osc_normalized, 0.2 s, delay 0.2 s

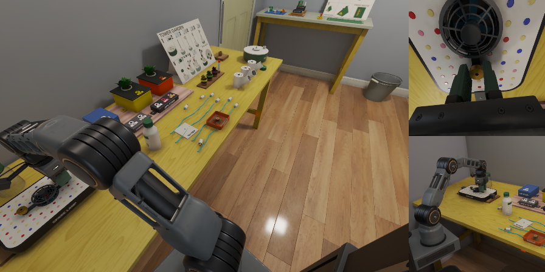R 578 173 65, 1 -1 -100, 96 29 1, 21. Base. Camera -4 106 588, 49 -53 -69, -73 -68 0

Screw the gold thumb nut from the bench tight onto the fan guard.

[-0.003, 0.002, 0.000, 0.000, 0.001, -0.115, 0.75, 0.000, 0.000, 0.000]
